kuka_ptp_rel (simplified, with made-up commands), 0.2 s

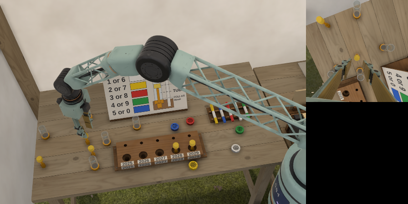R joints 28 66 60 0 56 0, 920 -477 128, -2 1 -100, -47 -88 0, 48. Torso joints 290. Base. Camera 656 580 1540, -4 -64 -77, -99 14 -6

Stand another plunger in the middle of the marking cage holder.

PTP_REL {A1 -0.09, A2 1.14, A3 -1.85, A4 -0.02, A5 0.70, A6 0.11}
